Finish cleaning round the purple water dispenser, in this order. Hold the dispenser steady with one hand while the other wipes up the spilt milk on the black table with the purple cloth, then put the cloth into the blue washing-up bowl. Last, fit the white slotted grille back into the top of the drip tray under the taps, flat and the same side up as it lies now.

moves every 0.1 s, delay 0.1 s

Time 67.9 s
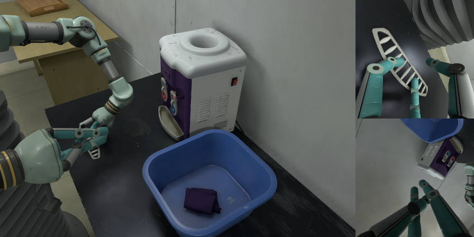C541 R460599342571525566432500573026t500534630i513512655m490505654e377587247 L407703446435563457447422465054t500536647i530483646m470482646e408610495

Li496502500
L499500499t500495500
Lt500495500i496503500m504502500
Lt500498500i499501500m501501500
Lt500493498i490505497m510505497
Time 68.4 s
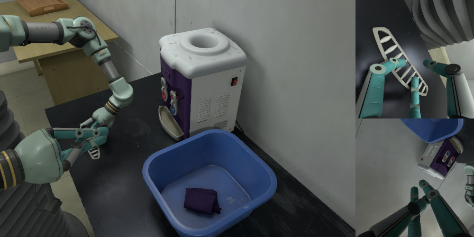C541 R460599343571525566432500573026t500534630i513512655m490505654e377587247 L407703446435563457447422465044t500529647i527486647m473485646e408610495

Lt500486495i481510492m519510492
Lt500482492i475513487m525513487
Lt500489495i477510489m523510489
Lt500511505i498497501m502497501
Lt500515507i497494502m504492502
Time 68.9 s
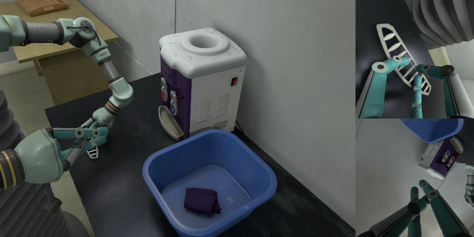C541 R460599343571525566432500573026t500534630i513512655m490505654e377587247 L407703446435563457447422465028t500512640i527494645m473494645e408611495

Li497493502m504491502
Li496495500m505495500
Li494495499
L499498500m505497499
L499496500i493496499m506498499
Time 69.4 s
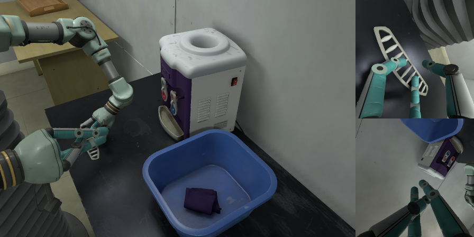C541 R460599342571525566432500573026t500534630i513512655m490505654e377587247 L407703446435563457447422465041t500527647i527486648m474486648e408610495

L499493500i492497499m507498499
L499486501500501500500i492499498
L500480501500503500500m508501498
L503477502500506500500i491502497m509502497
L506476502500510500500i491503497m509503497
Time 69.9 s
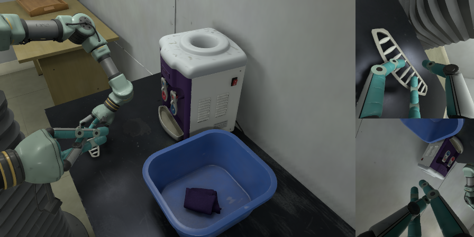C541 R460599343571525566432500573026t500534630i513512655m490505654e377587247 L407698447435563458447422466044t500527647i526482648m474483648e407608497

L509477503500515500500i490504496m510504496
L510479503500519501500i490504496
L512481504500522501500i489504496m511503496
L513484505500523500500i489504496m512503496
L513488505500523500500i488504496
